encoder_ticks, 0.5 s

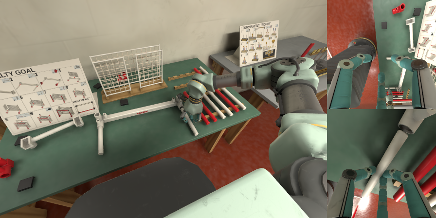R joints 88 56 -113 103 -120 78 -57, 457 -333 24, 0 0 -100, -10 -100 0, 12, tips 0 -22 146, 6 8 142, -5 8 143. L joints 119 59 -86 107 -125 147 20, 405 328 384, 0 -1 -100, 89 45 -1, 52, tips 0 34 147, 29 -17 147, -29 -17 147. Torso joints 306. Base. Head -22 48. Camera 98 -30 609, 62 -25 -74, -38 -93 0
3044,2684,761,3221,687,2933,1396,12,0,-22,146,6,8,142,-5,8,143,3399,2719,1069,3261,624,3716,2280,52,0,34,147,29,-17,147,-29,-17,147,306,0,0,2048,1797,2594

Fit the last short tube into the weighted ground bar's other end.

3042,2671,765,3192,698,2932,1378,0,0,-2,135,-9,-5,130,10,-6,130,3399,2719,1069,3261,624,3717,2280,52,0,34,147,29,-18,147,-30,-17,147,306,0,0,2048,1797,2594
